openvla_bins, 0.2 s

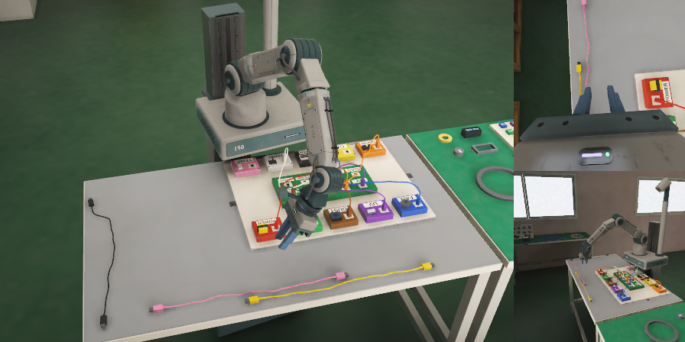R 69 191 1526, -50 75 44, -23 -60 76, 29. Base. Camera 1241, 0 -79 -62

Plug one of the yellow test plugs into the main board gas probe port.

122 157 116 122 110 152 68 128 128 128
